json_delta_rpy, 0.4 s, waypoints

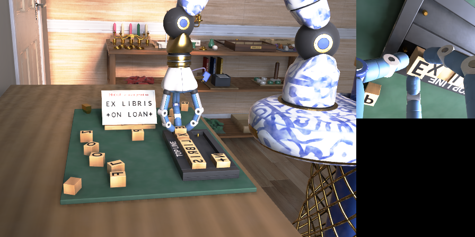R 427 36 55, -4 9 -100, 2 100 9, 25, tips 0 -18 143, 20 7 145, -21 9 145. Base. Camera 624 927 377, -20 -93 -32, -98 20 5

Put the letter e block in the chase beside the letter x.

{"arm": {"position": {"x": -2.4, "y": 1.0, "z": -6.5}, "rotation": {"roll": -0.1, "pitch": -3.5, "yaw": 0.0}, "grip": 0.07, "thumb": {"thumb_x": 0.0, "thumb_y": -0.4, "thumb_z": 0.0}, "index": {"index_x": -10.0, "index_y": -1.7, "index_z": -3.6}, "middle": {"middle_x": 9.2, "middle_y": -1.1, "middle_z": -3.3}}, "base": {"forward": -0.1, "left": -0.1, "turn_left": 0.0}}
